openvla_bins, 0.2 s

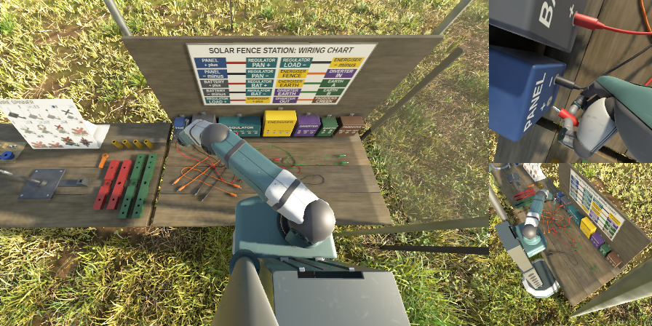R -405 -149 985, -82 -26 51, 39 40 83, 1, tips 19 35 106, 19 57 109, 6 46 62. Base. Head 0 64. Camera 899, 0 -44 -90

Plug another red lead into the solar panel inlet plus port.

129 128 131 127 129 129 0 128 127 129 128 129 130 128 128 128 128 128 128 128 128
